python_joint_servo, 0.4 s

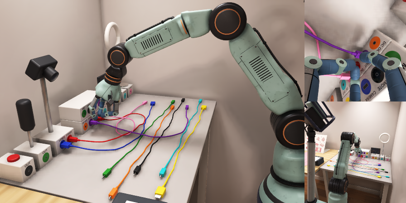R joints -5 16 84 -4 42 7, 629 40 57, 40 0 -92, 92 1 40, 13, tips 0 -8 133, 15 8 147, -15 8 146. Torso joints 51. Base. Camera 150 843 446, 30 -89 -35, -95 -32 -2
arm.servo_j([-0.082, 0.285, 1.472, -0.073, 0.739, 0.114])
arm.gripper.move(0.013)
arm.move_thumb(0.000, -0.008, 0.133)
arm.move_index(0.015, 0.008, 0.147)
arm.move_middle(-0.015, 0.008, 0.146)
torso.move(0.051)
base.move(0.000, 0.000, 0.000)

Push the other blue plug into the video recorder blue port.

arm.servo_j([-0.083, 0.275, 1.475, -0.073, 0.747, 0.113])
arm.move_thumb(0.000, -0.008, 0.132)
arm.move_index(0.015, 0.009, 0.147)
arm.move_middle(-0.016, 0.008, 0.146)
